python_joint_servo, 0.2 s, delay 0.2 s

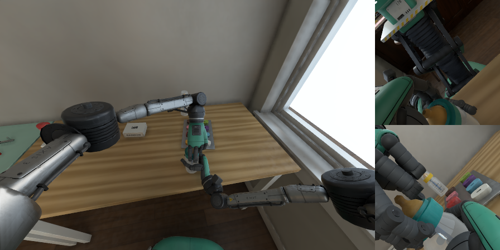R joints 61 33 -117 99 -60 -62 -145, 448 39 76, 40 91 -8, 92 -40 1, 25, tips 15 23 123, 21 67 124, 5 58 125, -12 64 121, -27 78 109. L joints 84 9 -93 60 114 -102 -123, 434 9 128, -2 0 -100, 100 8 -2, 51, tips 15 -11 125, 24 -78 125, 6 -76 125, -10 -43 56, -22 -42 51. Torso joints 292. Base. Head 4 38. Camera 120 6 574, 74 5 -67, 7 -100 -1
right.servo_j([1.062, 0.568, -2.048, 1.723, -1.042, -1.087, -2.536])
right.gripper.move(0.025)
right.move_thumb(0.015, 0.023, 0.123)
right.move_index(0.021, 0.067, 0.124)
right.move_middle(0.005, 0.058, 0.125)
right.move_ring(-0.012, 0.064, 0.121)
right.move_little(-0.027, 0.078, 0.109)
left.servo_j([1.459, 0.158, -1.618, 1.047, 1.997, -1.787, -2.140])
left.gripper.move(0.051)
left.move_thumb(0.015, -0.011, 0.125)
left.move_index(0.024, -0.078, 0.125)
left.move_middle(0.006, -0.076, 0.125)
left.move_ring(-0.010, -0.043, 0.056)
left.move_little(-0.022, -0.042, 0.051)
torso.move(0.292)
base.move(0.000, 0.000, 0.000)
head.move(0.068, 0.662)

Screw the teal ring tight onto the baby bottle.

right.servo_j([1.063, 0.572, -2.049, 1.725, -1.043, -1.086, -2.532])
right.gripper.move(0.009)
right.move_thumb(0.016, 0.049, 0.117)
right.move_index(0.020, 0.055, 0.121)
right.move_middle(0.004, 0.051, 0.122)
right.move_ring(-0.012, 0.059, 0.119)
right.move_little(-0.027, 0.077, 0.109)
left.servo_j([1.456, 0.184, -1.613, 1.079, 1.992, -1.751, -2.073])
left.gripper.move(0.056)
left.move_thumb(0.014, -0.008, 0.124)
left.move_index(0.024, -0.081, 0.125)
left.move_middle(0.005, -0.080, 0.126)
left.move_little(-0.021, -0.042, 0.051)
